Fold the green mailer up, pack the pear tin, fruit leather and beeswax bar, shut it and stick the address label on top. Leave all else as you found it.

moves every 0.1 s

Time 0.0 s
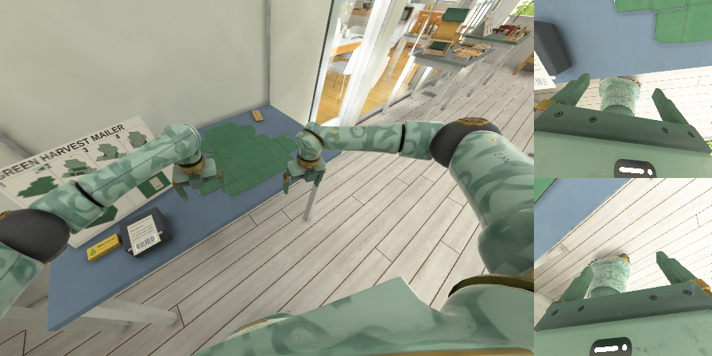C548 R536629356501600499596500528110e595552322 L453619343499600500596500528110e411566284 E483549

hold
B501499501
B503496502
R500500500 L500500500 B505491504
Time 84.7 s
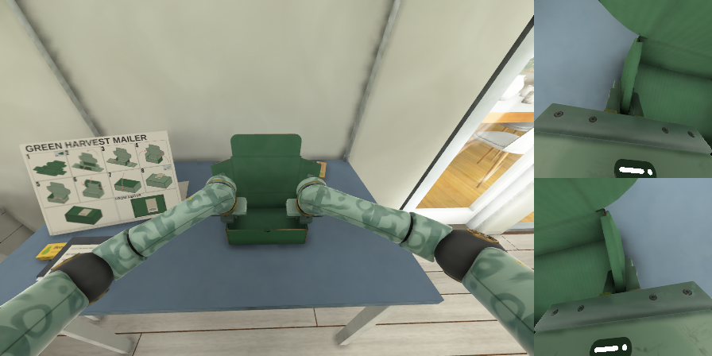C538 R534627359501590543600499501009e593576296 L473624360499590544600501501009e418587292 E500539

L499518502
L499517502
L499518502
hold
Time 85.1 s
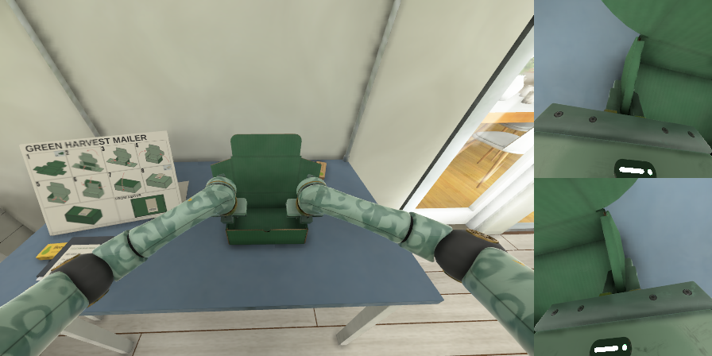C538 R534627359501590543600499501009e593576296 L473625360499589545600501501009e418587292 E500539

L499518501
L499519501
hold
hold
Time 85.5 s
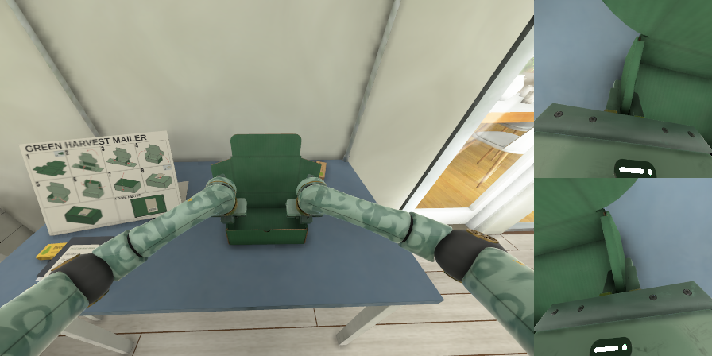C538 R534627359501590543600499501009e593576296 L473625360499589545600501501009e418587291 E500539

hold
hold
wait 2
L499519502
hold
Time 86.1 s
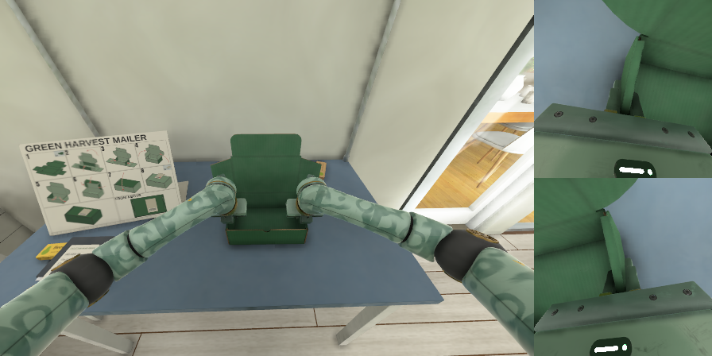C538 R534627359501590543600499501009e593576296 L473625360499590544600501501009e418587291 E500539

hold
hold
hold
hold
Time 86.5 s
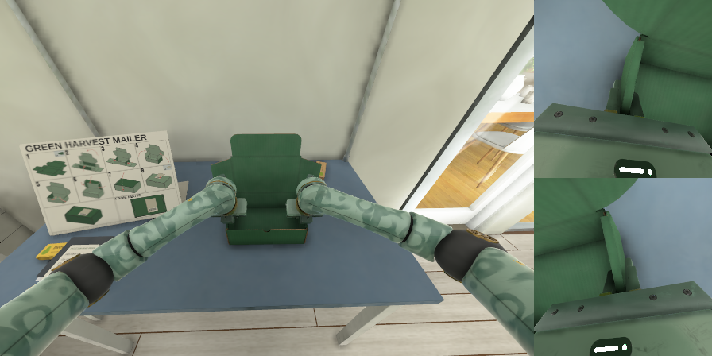C538 R534627359501590543600499501009e593576296 L473625360499590544600501501009e418587292 E500539

hold
hold
L499519502
hold
hold
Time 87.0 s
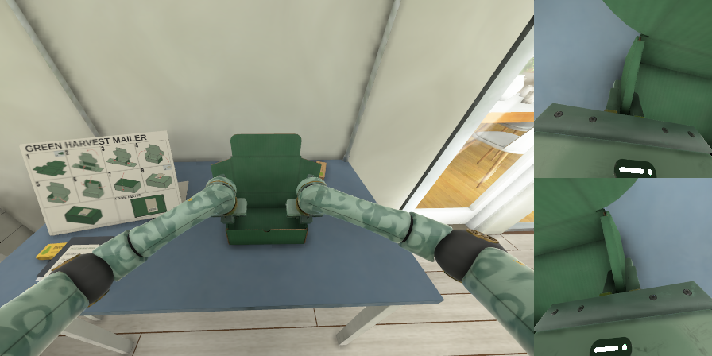C538 R534627359501590543600499501009e593576296 L473625360499590544600501501009e418587292 E500539

hold
hold
hold
hold
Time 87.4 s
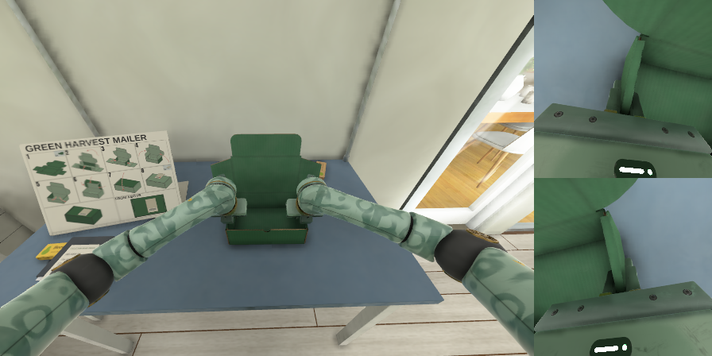C538 R534627359501590543600499501009e593576296 L473625360499590544600501501009e418587292 E500539

L499520502
L499519502499500499500
hold
hold
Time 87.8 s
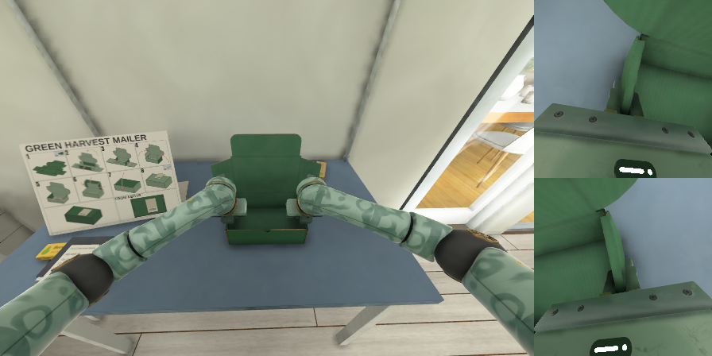C538 R534627359501590543600499501009e593576296 L473625360499590544600501501009e418587291 E500539

hold
L499520502
hold
L499519502
